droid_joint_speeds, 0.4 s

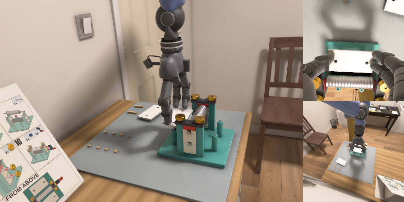R joints 106 24 -115 102 -69 10 -80, 758 -66 115, 0 0 -100, -39 -92 0, 85, tips 0 -56 177, 15 52 178, -15 52 178. Torso joints 716. Camera 777 612 429, 7 -92 -38, -100 -4 -8

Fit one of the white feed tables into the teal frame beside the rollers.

[-0.03, -0.01, -0.01, -0.02, 0.01, -0.01, -0.03, 0.53, 0.000, 0.000, 0.000, 0.000, 0.000, 0.000, 0.000, 0.000, 0.000, 0.000]
